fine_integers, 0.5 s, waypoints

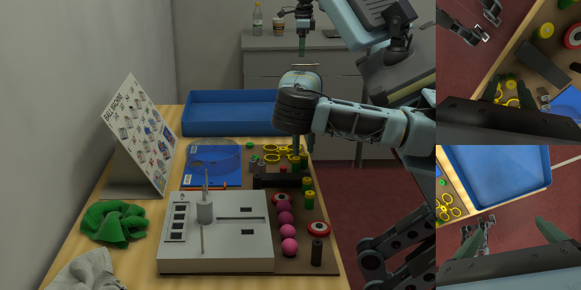R 380 -486 294, 0 0 -100, 0 -100 0, 110. L 367 -20 93, 0 0 -100, 87 49 0, 39. Base. Camera 408 1302 728, 15 -89 -42, -99 -16 -3
37970,-48643,29433,-31413,3,-6,11000,36747,-1985,9334,-15782,-27140,47,3873,0,0,0

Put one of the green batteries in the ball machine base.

37995,-48624,29416,-31413,3,-6,11000,38797,-3159,9079,-22120,-22290,-50,3873,0,0,0
